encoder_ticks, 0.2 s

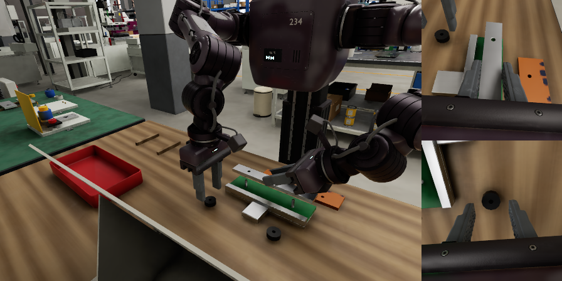R joints 100 -8 -116 55 -72 24 -115, 559 48 896, 0 0 -100, 100 -1 0, 44. L joints 92 69 -115 104 -28 41 -132, 458 152 916, -1 -85 -52, -100 1 0, 27. Torso joints 702. Base. Camera 894 366 1240, -67 -60 -43, -65 76 -5
3188,1956,726,2675,1226,2318,743,44,3094,2830,737,3234,1731,2516,542,27,702,0,0,2048

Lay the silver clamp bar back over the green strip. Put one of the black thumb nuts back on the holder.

3189,1957,728,2678,1226,2316,745,44,3080,2809,740,3208,1744,2521,543,12,702,0,0,2048
